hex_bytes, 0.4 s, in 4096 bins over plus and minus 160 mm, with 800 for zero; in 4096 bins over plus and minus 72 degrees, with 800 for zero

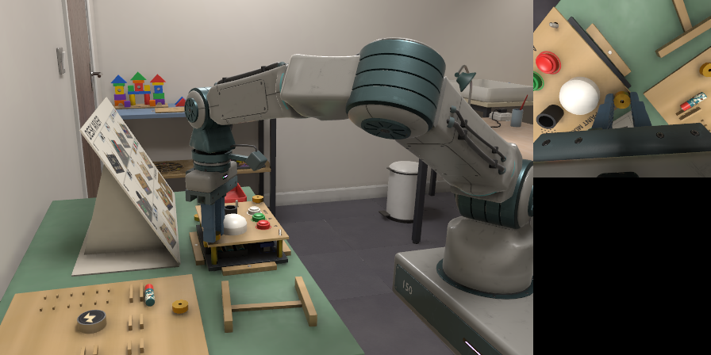R -95 349 822, -1 100 0, -35 0 -94, 23. Base. Camera 423, 0 29 96, 100 0 0

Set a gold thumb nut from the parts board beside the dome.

8068008127FB80A483A72800800800
